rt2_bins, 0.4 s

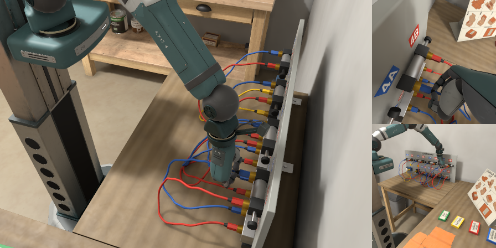R 668 -226 201, 32 52 -79, -22 -77 -59, 0, tips 15 39 106, 19 54 109, 7 45 63. Base. Camera 694 -741 874, -21 67 -71, 95 30 0

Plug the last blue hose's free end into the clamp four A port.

0 121 128 126 128 128 128 255 128 128 128 128 128 128 128 128 128 128 128 128
